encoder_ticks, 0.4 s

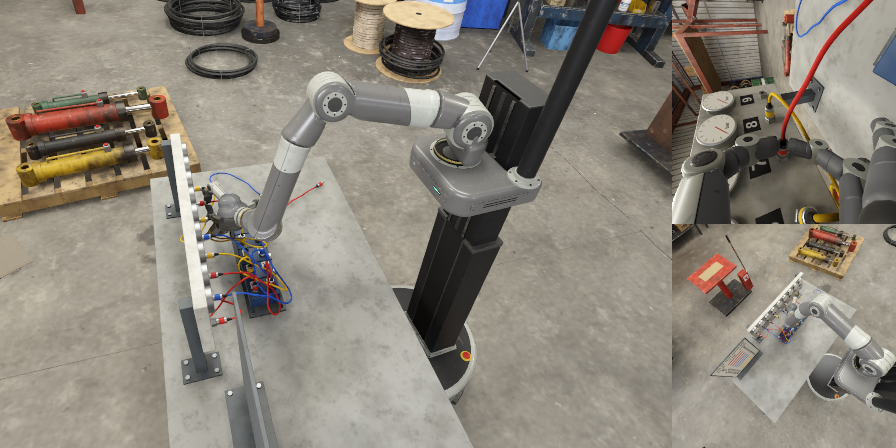R joints 11 72 10 88 -144 82 -36, 741 -267 1005, 45 -84 -30, 3 35 -94, 8, tips 0 -18 159, 30 114 165, 0 14 160, -30 111 168. Torso joints 969. Base. Camera 835 868 1989, -32 -65 -69, -93 37 8
2177,2868,2163,3045,412,2979,1636,8,0,-18,159,30,114,165,0,14,160,-30,111,168,969,0,0,2048

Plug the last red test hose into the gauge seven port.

2179,2873,2155,3045,406,2975,1640,15,0,-19,158,30,124,157,0,17,160,-30,134,148,969,0,0,2048
